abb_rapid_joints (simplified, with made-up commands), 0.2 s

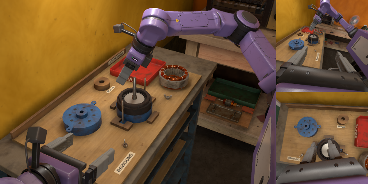R joints 123 51 78 103 65 96 15, 564 -205 168, 45 5 -89, 13 -99 0, 40. L joints 143 54 36 95 38 -84 112, 490 159 221, -11 -95 -28, -99 11 3, 94. Torso joints 618. Camera 243 531 682, 28 -76 -58, -93 -36 2
T_ROB_R: MoveAbsJ [122.9,51.4,78.1,102.7,65.4,95.7,15.0], v10, fine, tool0;
T_ROB_R: g_MoveTo 40.0;
T_ROB_L: MoveAbsJ [143.0,54.3,35.8,95.0,37.5,-83.8,112.0], v10, fine, tool0;
T_ROB_L: g_MoveTo 94.0;
Set_torso [618.4];

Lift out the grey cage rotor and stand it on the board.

T_ROB_R: MoveAbsJ [124.6,56.7,77.1,108.2,64.5,97.4,15.5], v150, fine, tool0;
T_ROB_L: MoveAbsJ [142.9,54.2,35.8,94.8,37.6,-83.8,112.0], v10, fine, tool0;
